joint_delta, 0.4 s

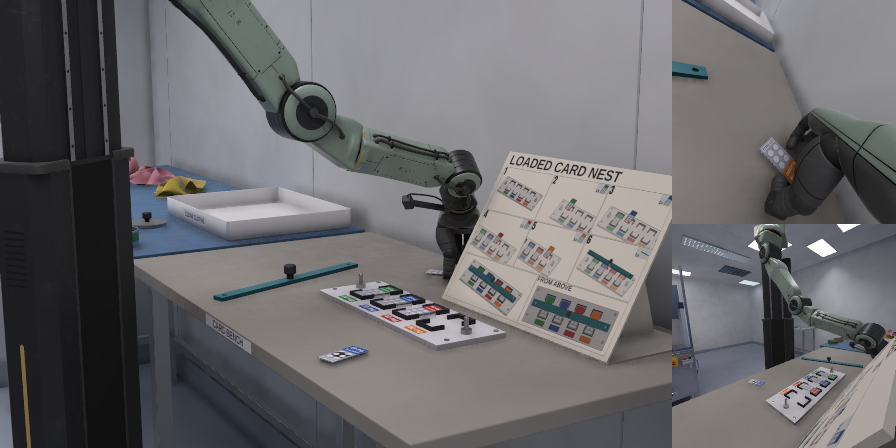R joints -49 31 43 38 -58 -74, 395 537 848, 0 2 -100, -28 96 2, 29, tips 22 23 128, 22 89 130, 8 53 90, -14 49 80. Torso joints 816. Base. Camera 976 -1319 1326, -40 90 -19, 91 41 -1

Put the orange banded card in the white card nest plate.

R499501496500502499493t500504501i501495500m500500500r500500499 B500500500
